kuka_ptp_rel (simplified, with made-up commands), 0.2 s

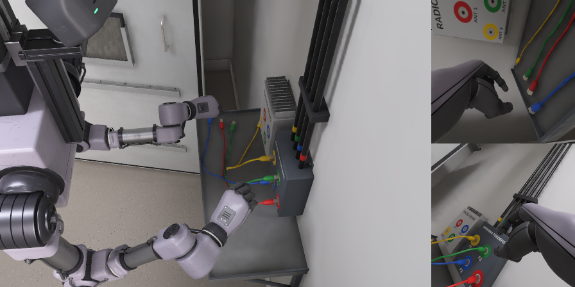R joints -2 -6 130 60 -59 -50, 490 -59 275, 58 60 -55, 34 44 83, 13, tips 15 27 125, 22 67 126, 5 43 74, -11 40 66, -27 38 59. L joints -14 7 108 -40 -46 3, 438 414 93, 21 70 -69, -98 10 -19, 13, tips 15 -27 125, 22 -66 125, 5 -44 74, -11 -40 66, -27 -37 60. Torso joints 557. Base. Camera 379 -616 1211, 4 62 -79, 100 -8 -1

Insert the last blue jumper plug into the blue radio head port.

R: GRIP(13.5)
L: PTP_REL {A1 -0.46, A2 3.06, A3 -6.50, A4 -5.76, A5 2.77, A6 8.88}
L: GRIP(13.0)
